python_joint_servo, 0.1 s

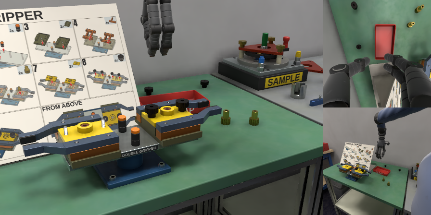R joints 127 22 -123 92 -72 32 2, 826 -119 166, 1 -1 -100, -89 46 -1, 37, tips 0 -31 177, 15 29 178, -15 29 179. Torso joints 545. Camera 179 495 362, 66 -65 -38, -70 -71 0
arm.servo_j([2.215, 0.381, -2.143, 1.600, -1.261, 0.567, 0.041])
arm.gripper.move(0.037)
arm.move_thumb(0.000, -0.031, 0.177)
arm.move_index(0.015, 0.029, 0.178)
arm.move_middle(-0.015, 0.029, 0.179)
torso.move(0.545)

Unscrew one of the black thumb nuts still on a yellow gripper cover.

arm.servo_j([2.227, 0.381, -2.092, 1.715, -1.254, 0.556, 0.287])
arm.move_index(0.015, 0.029, 0.179)
arm.move_middle(-0.015, 0.030, 0.179)
